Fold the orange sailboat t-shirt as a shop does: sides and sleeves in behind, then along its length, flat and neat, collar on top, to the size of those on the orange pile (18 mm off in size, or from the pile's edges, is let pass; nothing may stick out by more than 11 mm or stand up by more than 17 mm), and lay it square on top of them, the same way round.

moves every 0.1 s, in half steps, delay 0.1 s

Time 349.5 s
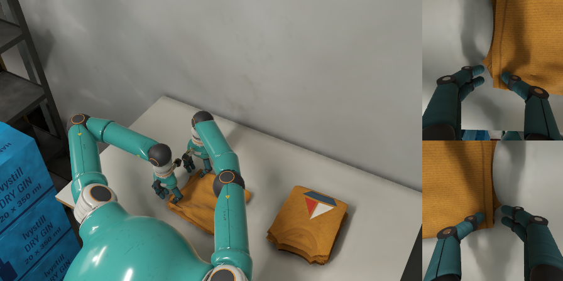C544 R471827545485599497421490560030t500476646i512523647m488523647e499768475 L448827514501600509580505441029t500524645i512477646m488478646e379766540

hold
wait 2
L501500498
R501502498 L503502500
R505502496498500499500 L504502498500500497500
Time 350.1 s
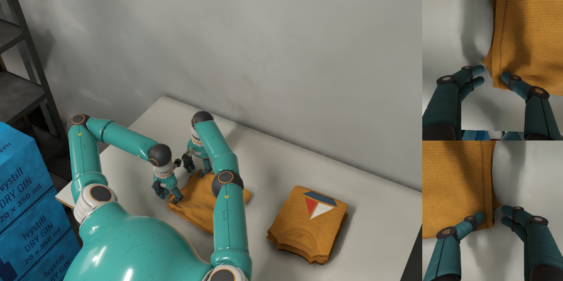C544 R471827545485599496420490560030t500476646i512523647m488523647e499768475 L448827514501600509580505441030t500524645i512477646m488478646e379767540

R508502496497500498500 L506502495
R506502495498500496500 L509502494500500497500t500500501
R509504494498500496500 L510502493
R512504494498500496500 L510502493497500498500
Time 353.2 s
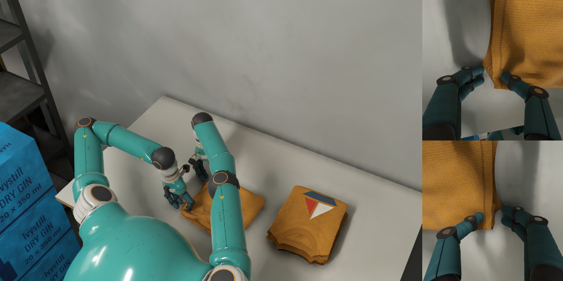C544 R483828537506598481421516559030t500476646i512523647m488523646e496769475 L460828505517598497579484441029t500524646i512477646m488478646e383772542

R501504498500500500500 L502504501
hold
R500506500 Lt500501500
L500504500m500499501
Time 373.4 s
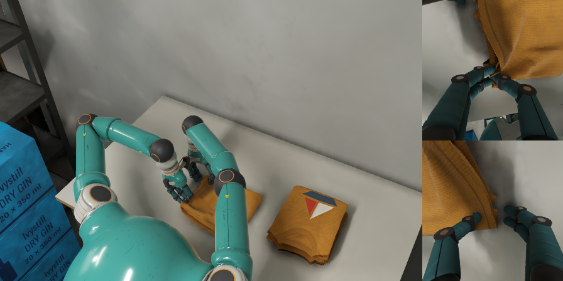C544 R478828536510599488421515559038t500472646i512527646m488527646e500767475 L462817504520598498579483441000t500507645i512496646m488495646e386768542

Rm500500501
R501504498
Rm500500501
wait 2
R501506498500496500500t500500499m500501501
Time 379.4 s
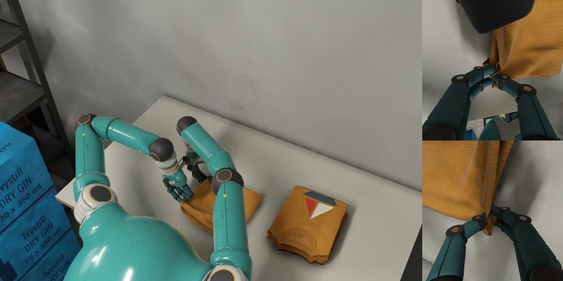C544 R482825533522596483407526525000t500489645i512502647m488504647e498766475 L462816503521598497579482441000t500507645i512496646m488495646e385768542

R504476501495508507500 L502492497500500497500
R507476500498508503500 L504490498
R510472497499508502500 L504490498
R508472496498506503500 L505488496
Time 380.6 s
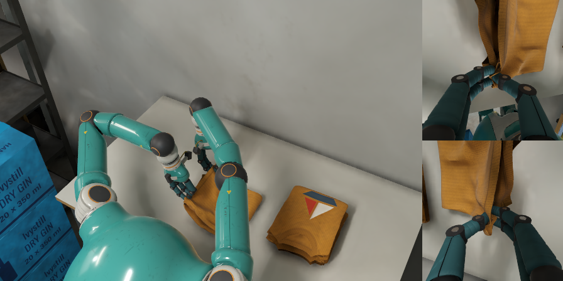C544 R487808531512596476410521538000t500489645i512502647m488504647e502758474 L465808501523597496579479442000t500507645i512496646m488495646e389764543

hold
hold
hold
hold
R501496498502500501500 L501496498502500501500
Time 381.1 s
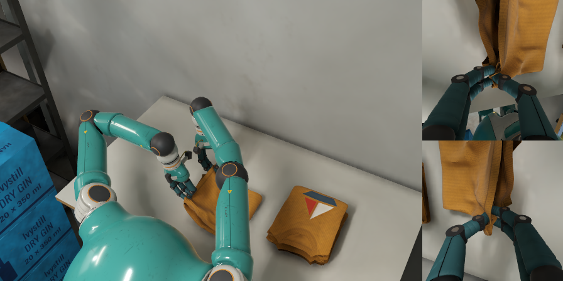C544 R487808531512596476410521537000t500489645i512502647m488504647e502758474 L465808501523597496579479442000t500507645i512496646m488495646e389764543

R502492497500500503500 L504490498
R508486496501502506500 L508486496503500502500
R509482494501502506500 L510482493505500503500
R512478494503502507500 L511478491505500503500
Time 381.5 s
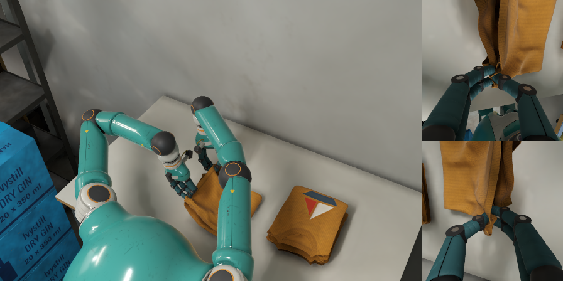C544 R488806530509597476409518538000t500489645i512502647m488504647e507757473 L466806500522598498579481442000t500507645i512496646m488495646e394763543

R511474491501504508500 L513474489505500503500
R514470490503504510500 L515472489507500505500
R517468490503504510500 L517470490508500506500
R520468489503504510500e539480486 L517468490508500506500
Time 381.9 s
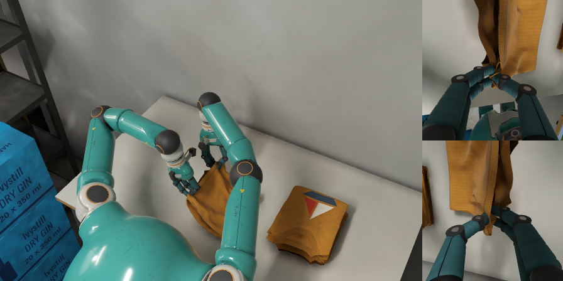C544 R490801528504597478409513540000t500490645i512502647m488504647e513755472 L469801499519598502579485441000t500507645i512496646m488495646e401760544

R518470488502504511500e539478483 L517468490508500506500
R518468488503504510500e540484484 L516468487508500506500e545474492
R518468488503504510500 L516468487507500505500e540464489
R520468489505506511500 L518468488507500505500e535456485
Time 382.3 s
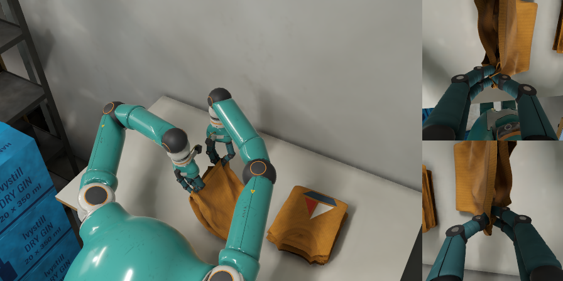C544 R494793526495598481410504544000t500490645i512502647m488504647e524750468 L473793496515599509580493440000t500507645i512496646m488495647e413753542

R521474488505506511500 L517474490507502507500e533452481
R521470488506508509500 L517470490509504509500e527448482
R521468488506508509500 L517468490510506507500e525446479
R522470486506510509500 L517470490510506507500e526446474
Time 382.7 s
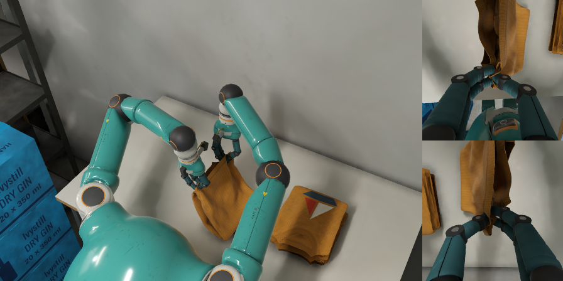C544 R499787523487598485413496548000t500490645i512502647m488504647e533748464 L476787494510598514579501439000t500507645i512496646m488495647e420742538

R522472486506510509500 L517472490509506509500e523450475
R524472487507510507500 L519470491509506509500e527460475
R522470486509510509500 L519470491509506509500e525462476
R523472485507510510500 L519472491507506507500e522460472
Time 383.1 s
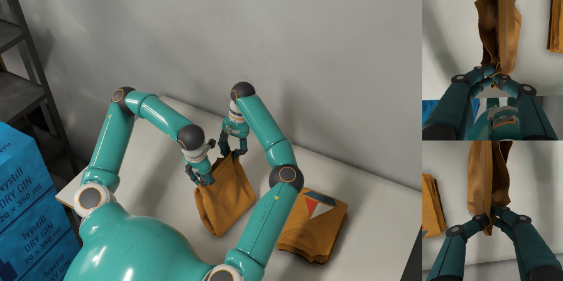C544 R503781521481598491416489553000t500490645i512502647m488504647e539747460 L480781492505598520576509436000t500506645i512496646m488495647e424734533

R525472486506508509500 L519472491509506509500e522462472
R524474487507508507500 L516474492509506509500e527474475
R524474487507508507500 L515476493508506506500
R521478488505508506500 L513478495507504505500
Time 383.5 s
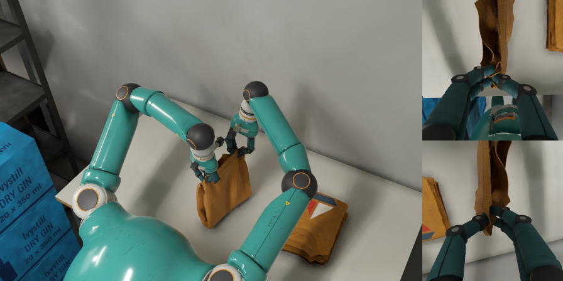C544 R508775518474597498421480558000t500490645i512502647m488504647e547745454 L483775490500597526572518433000t500506645i512496646m488495647e430727527

R516484492504506505500 L511482495505504506500e512478479
R512488494502504504500 L508488496e505476479
R508490496500504503500 L505492496503502502500e500480486
R504494498 L503496500e501490491
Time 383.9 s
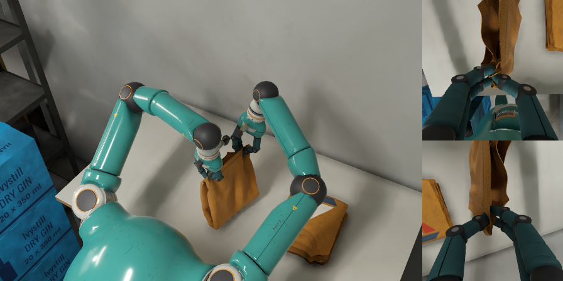C544 R512771516470595503425475561000t500490645i512502647m488504647e552745449 L486771489497595530569524432000t500506645i512496646m488495647e433722522

hold
L500500500
hold
hold
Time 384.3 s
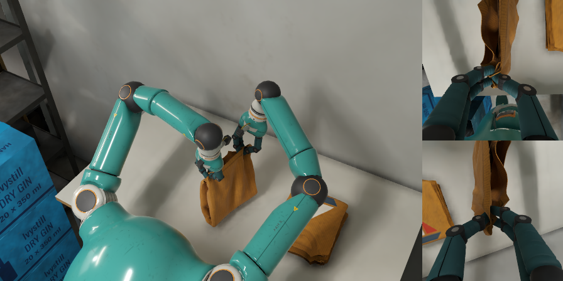C544 R512771516470595503425475562000t500490645i512502647m488504647e552745449 L486771489496595531569525432000t500506645i512496646m488495647e433721522

hold
hold
hold
hold
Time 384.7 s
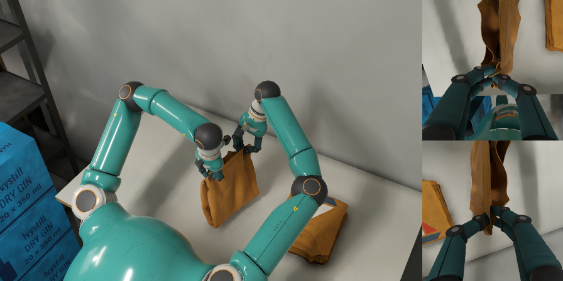C544 R512771516470595503425475562000t500490645i512502647m488504647e552745449 L486771489497595531569524432000t500506645i512496646m488495647e433721522

hold
hold
hold
hold
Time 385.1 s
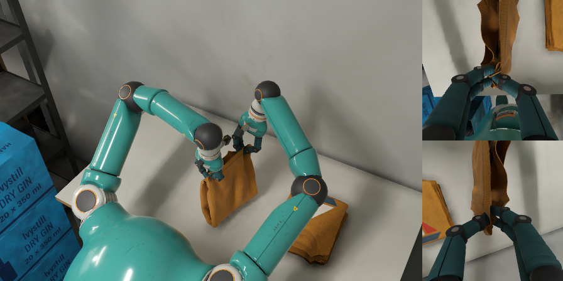C544 R512771516470595503425475562000t500490645i512502647m488504647e552745449 L486771489497595531569524432000t500506645i512496646m488495647e433721522

hold
hold
hold
hold
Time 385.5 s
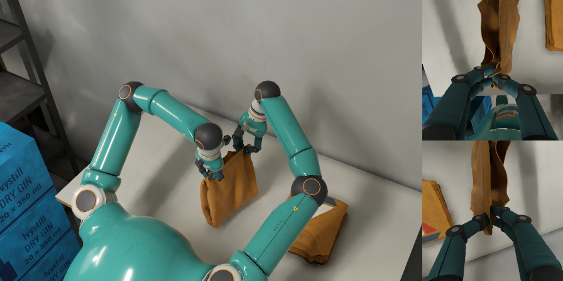C544 R512771516470595503425475562000t500490645i512502647m488504647e552745449 L486771489496595531569524432000t500506645i512496646m488495647e433721522

hold
hold
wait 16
R504496498503502502500 L502496501502502501500
R510492497503504502500 L505490503503504502500
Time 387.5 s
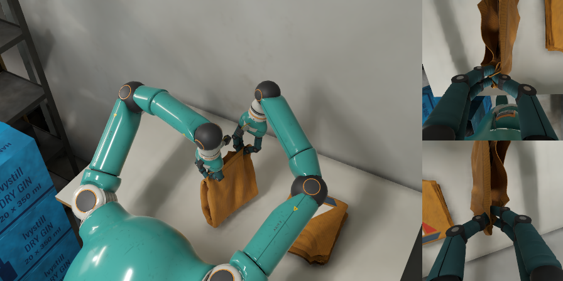C544 R512770516469595504426474562000t500490645i512502647m488504647e552745449 L486771489496595531569525432000t500506645i512496646m488495647e433721522

R515488496505506503500 L508486503505508503500
R517484497505508503500 L508484506505510503500
R520482497507512505500 L510482507507510505500
R522478496508514506500 L511478508508512506500
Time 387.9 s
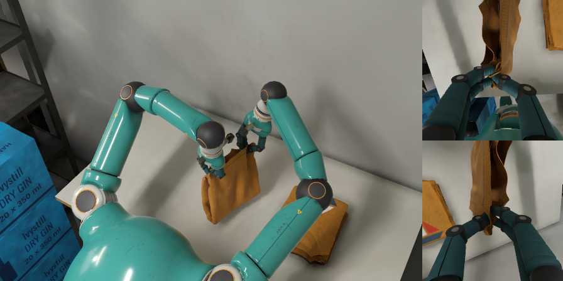C544 R515768515467594508430470564000t500490645i512502647m488504647e554745447 L488768491496594534564529429000t500506645i512496646m488495647e434721521

R527476492510514507500 L516476509510514507500
R530474492510514507500 L520474509510516507500
R535474493511516508500 L522476511511518508500e509480477
R538476495513520509500 L522476513513518509500e505472472
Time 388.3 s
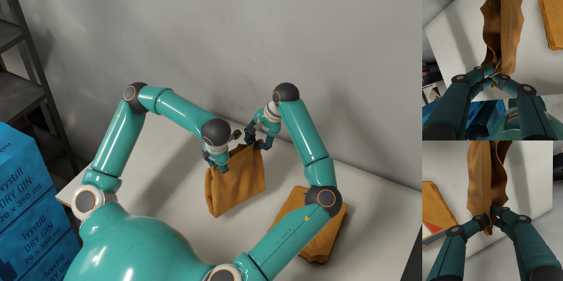C544 R522762514464591521440460570000t500490645i512502647m488504647e561745439 L492762493495591542553538424000t500506645i512496646m488495647e438718516

R542480493513522509500 L527478514513520509500e510480475
R546484491513522509500 L533482516513522509500
R549488493511522508500 L535488520513522506500
R549490493509522504500e521498456 L535490520510522503500
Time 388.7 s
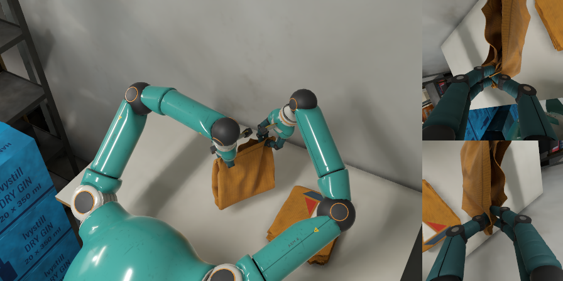C544 R530758513462586534453451574000t500490645i512502647m488504647e566746431 L498758496496586550539547421000t500506645i512496646m488495647e440715513

R549490493509522501500 L537490521509524501500
R550490491509522501500 L541490522509524501500
R552494493509522501500 L544494521509522501500
R553494494509522501500 L547496521510522503500
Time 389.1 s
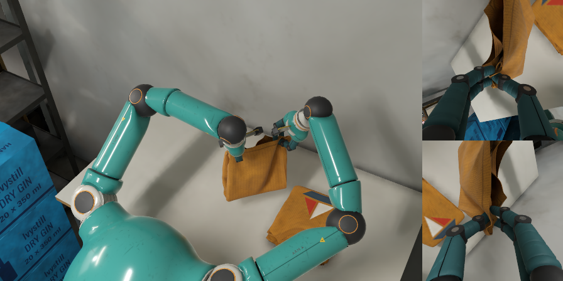C544 R541756511467583545467445577000t500490645i512502647m488504647e570746422 L506756501504583556525553419000t500506645i512496646m488495647e443716512

R553494494509522501500 L547494521510522503500
R551494494510522503500 L548494522510522500500
R551496494510522503500 L547496524510522500500
R552500495508522503500 L547498524509522501500
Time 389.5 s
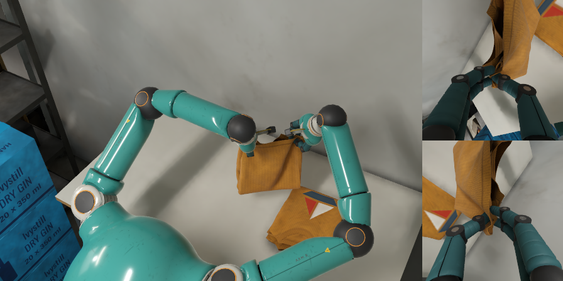C544 R553755510475579556481439577000t500490645i512502647m488504647e573747415 L517755506513579560511559420000t500506645i512496646m488495647e446718510

R550500496508522503500 L548498522509522501500
R548498497509522501500 L548498522509522501500
R548498497507520500500e504498473 L547500524507522500500
R546500498506520499500 L547500524506520499500
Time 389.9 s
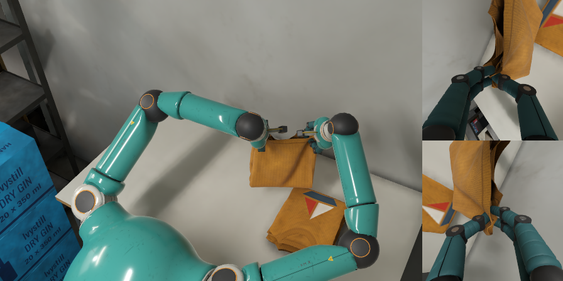C544 R566755509484575565495434575000t500490645i512502647m488504647e575748407 L529755512523575562496564424000t500506645i512496646m488495647e450721510

R546500498504520498500 L547500524506518499500
R546502498504518498500 L549500525504518498500
R544502500503518500500 L550502526504520498500
R543502501503518500500 L551502524504520498500
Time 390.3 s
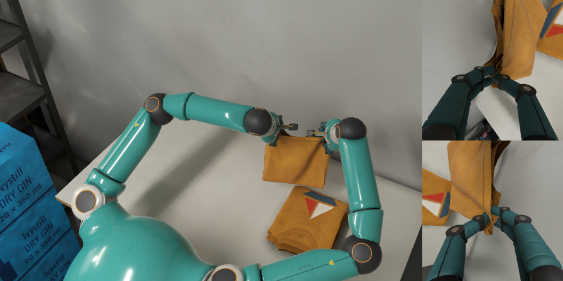C544 R576755509494573568505432573000t500490645i512502647m488504647e576749404 L540755517532573560486567427000t500506645i512496646m488495647e453724510

R543500501506520499500 L550502523506520499500
R544502500506520499500 L549502525506518499500
R544502500504518498500 L550502523504518498500
R543502501503518500500 L548502522504518498500
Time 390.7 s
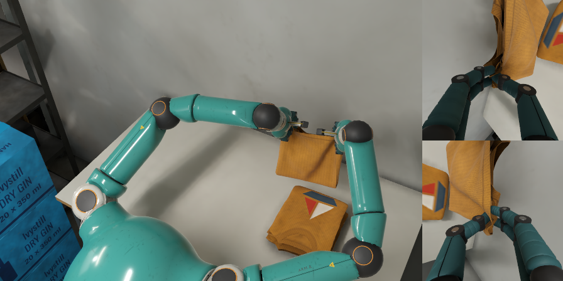C544 R586755509505571571515429569000t500490645i512502647m488504647e576749403 L551755522540571558476569432000t500506645i512497646m488495647e457728509

R539502503503518500500 L545502520504518498500
R535504503503514500500 L542502517504516498500
R533504501503512500500 L537504514503512500500
R530506502501510498500 L535506510500508500500
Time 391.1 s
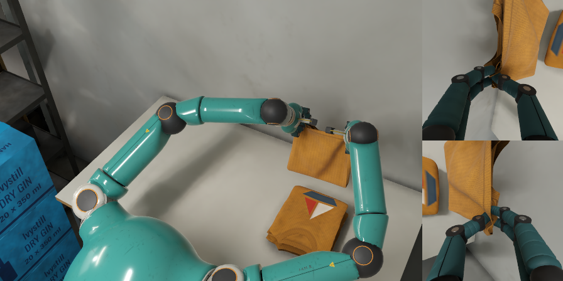C544 R594756510513569571522428566000t500490645i512502647m488504647e576750403 L561756526547569554469571436000t500506645i512497646m488495647e461731507

R526508501500506500500 L530508509500506500500
R523508502500506500500 L527508510501506498500
R519506501500506500500 L523508506501506498500
R516506502500504500500 L518506506500506500500
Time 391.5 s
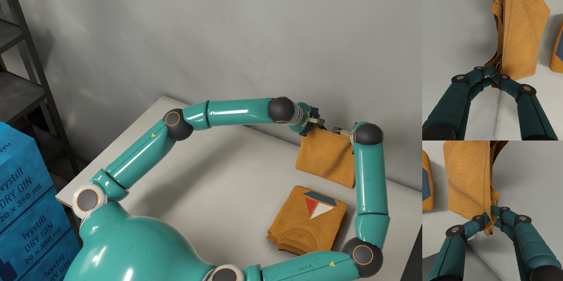C544 R599758510516569570525428565000t500490645i512502647m488504647e576750403 L567757527550569552467571438000t500506645i512497646m488495647e465734504

R513506502500504500500e498494499 L515506503500504500500
R510504500e500496500 L512504504
R506500499e500498500 L506502502
L502500501
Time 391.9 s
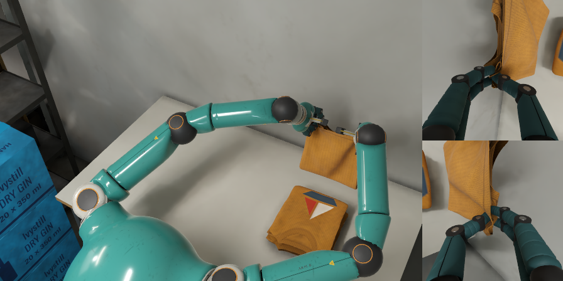C544 R601758510517569570527428564000t500490645i512502647m488504647e576750404 L569758528551569551466571438000t500506645i512497646m488495647e467736503

L500500500500502500500
hold
hold
hold
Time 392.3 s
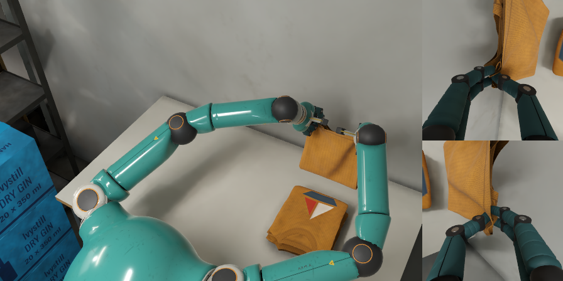C544 R601758510517569570526428564000t500490645i512502647m488504647e576750403 L570758528551569551465571439000t500506645i512497646m488495647e467736503

hold
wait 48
R498504499 L498504499
R497508498 L500508497
R498512496 L498512496
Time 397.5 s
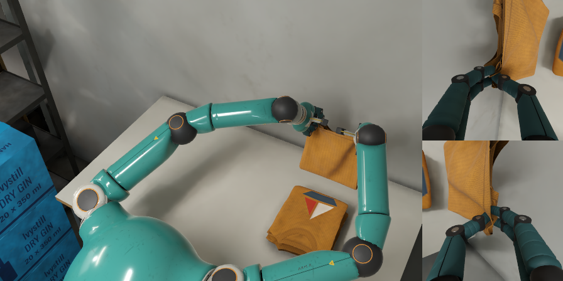C544 R601759510517569570527428564000t500490645i512502647m488504647e576750403 L569759528551569551465571439000t500506645i512496646m488495647e467736503

R497514493 L496516495
R494516491 L495518494
R493518490 L494518491
R492518487 L492518487499498502500
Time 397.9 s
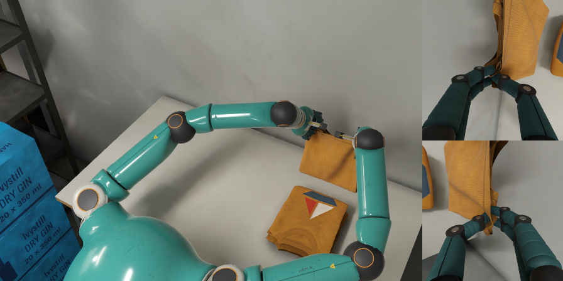C544 R600762509517569570526428564000t500490645i512502647m488504647e577751401 L569762527551569551465571439000t500506645i512496646m488495647e466737505

R492518484 L490520486
R488518479 L488518479
R486516475 L485516477
R484512471 L484512474
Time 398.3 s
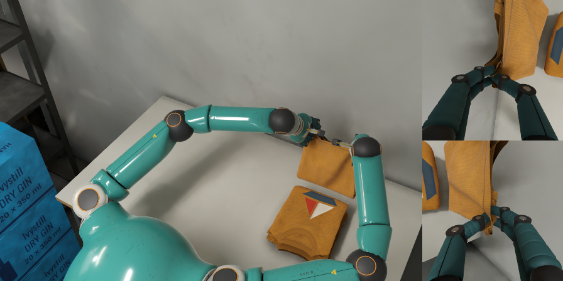C544 R599766505518569570526428564000t500490645i512502647m488504647e577752396 L567766524550570551465570438000t500506644i512496646m488495647e464737507

R483510468 L485510470
R482510470499500502500 L484508467
R482510470 L483508468
R484508471 L482508470
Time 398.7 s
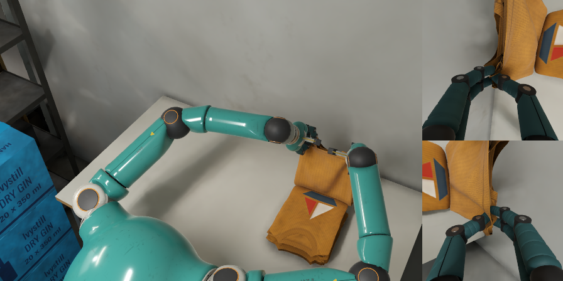C544 R594769498517569570527428564000t500490645i512502647m488504647e577753386 L563769516550570551465570438000t500506644i512496646m488495647e462735509

R485508470 L482508470
R483510468 L483508468
R482510470 L485508470
R484508471 L484510471
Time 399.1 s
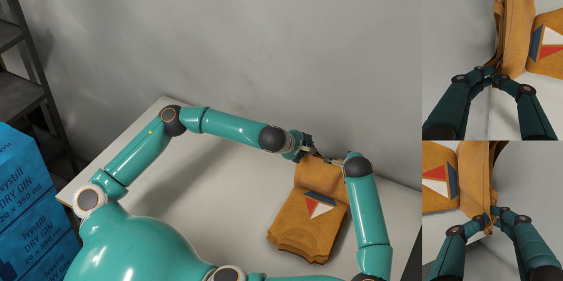C544 R591771492517569570527428564000t500490645i512502647m488504647e576752379 L559771510550570551465570438000t500506644i512496646m488495647e461734510

R484510471 L484510471
R484512471 L484512471
R484514471 L486514471
R485516472 L485516472
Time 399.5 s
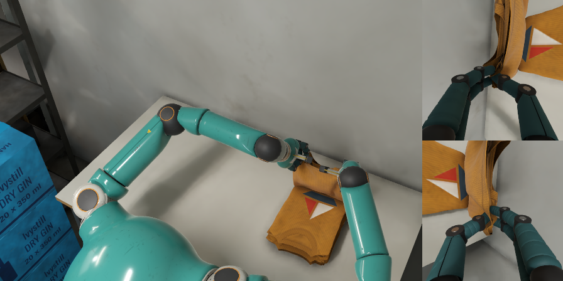C544 R587773485517569570527428564000t500490645i512502647m488504647e574751371 L555773504550570551465570438000t500506644i512496646m488495647e460733510

R485518472 L484518471
R484518474 L485518472
R484518474 L487518474500502500500
R486520475 L486520475
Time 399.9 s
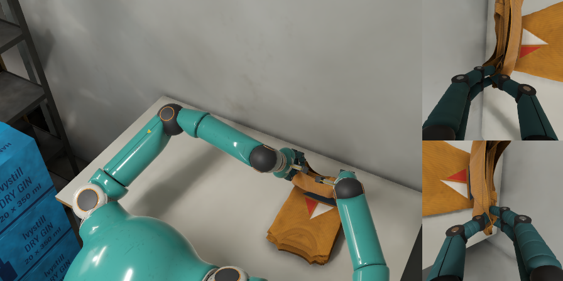C544 R584777480517569570527428564000t500490645i512502647m488504647e571750365 L552777498550570551465570438000t500506644i512496646m488495647e460733510

R486520475 L485522477
R486522475 L486522475
R487522476497500500500 L488522475499500502500
R487524476 L487522476
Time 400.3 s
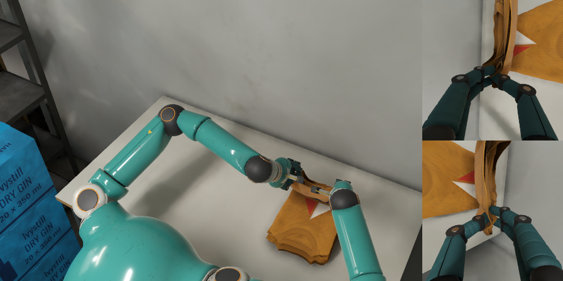C544 R581781475517569570527428564000t500490645i512502647m488504647e569748360 L549781493550570551465570438000t500506644i512496646m488495647e461734509

R487524476499500502500 L487524476
R487524476 L489524477497500500500
R487524476 L488526479
R488526479497500500500 L488526479
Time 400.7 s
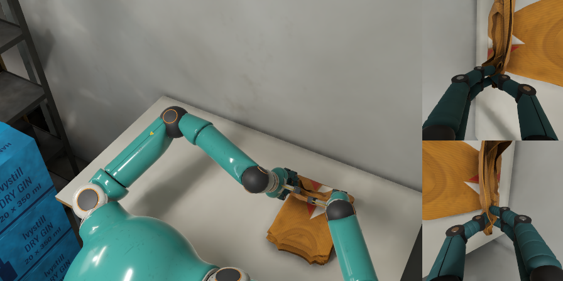C544 R578786470517570569527429565000t500490645i512502647m488504647e565747355 L547786488550571550464570437000t500506644i512496646m488495647e462735509

R488526482 L488526479
R489526480499500502500 L488526479499500502500
R488526479499500502500 L489528480
R489528480 L489528480497500500500
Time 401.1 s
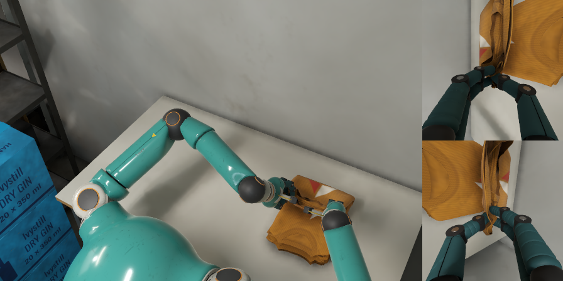C544 R576792465517571568527430566000t500490645i512502647m488504647e562745351 L544792483550571550464569437000t500506644i512496646m488495647e464737508

R489528480497500500500 L489528480497500500500
R488528482496500502500e494502488 L490526483499500502500
R490528483 L490528483498500503500
R490528483499500502500 L489530480
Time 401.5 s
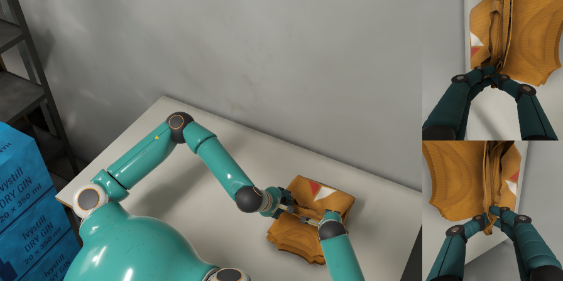C544 R573799461516572567528432567000t500490645i512502647m488504647e560745348 L541799479549572549464568436000t500505644i512496646m488495647e466740507

R491528481 L489528480497500500500
R490526483496500502500 L490526483497500500500
R492524484 L492524484
R492520487496500502500 L494520488498502503500
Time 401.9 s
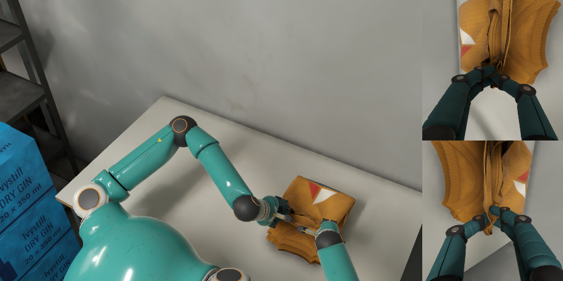C544 R571805457515574566529433568000t500490645i512502647m488504647e558744346 L539805475548574547463566435000t500505644i512496646m488495647e468743506

R492518487 L494518488496500502500
R495516489 L495516489497500500500
R496514492499500502500 L496514492
R496510495 L497510493499500502500
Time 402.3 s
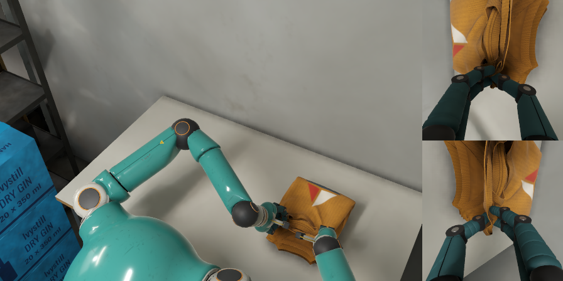C544 R570808455515575565529434569000t500490645i512502647m488504647e557743345 L538808473548575546463565434000t500505644i512496646m488495647e469744505

R496508495 L496506495
L498502496
hold
L500500500
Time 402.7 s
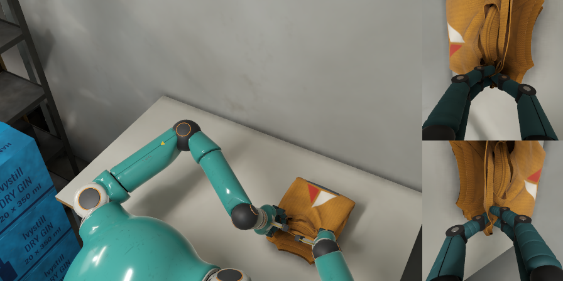C544 R569810454514575565529434569000t500490645i512502647m488504647e557743345 L537810472547575546462564433000t500505644i512496646m488495647e469745505

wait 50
R501502498 L500502500
R500504497 L498506499
R500508497497502500500 L500510497498502499500
R500510497 L500512497
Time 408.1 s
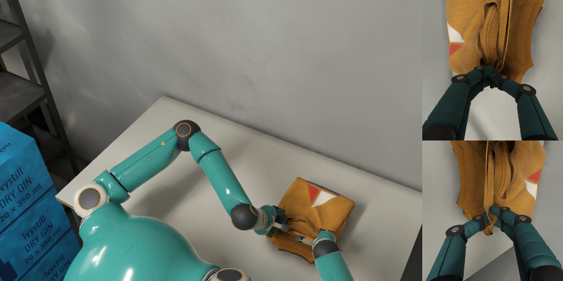C544 R569810453514575565530434570000t500490645i512502647m488504647e557743345 L537810472547575546462564433000t500505644i512496646m488495647e470745505

R500512497499500502500 L498512499497500500500
R500512497499500502500 L498512499
R500512497497500500500 L498512499499500502500
R498512499 L498514499499500502500
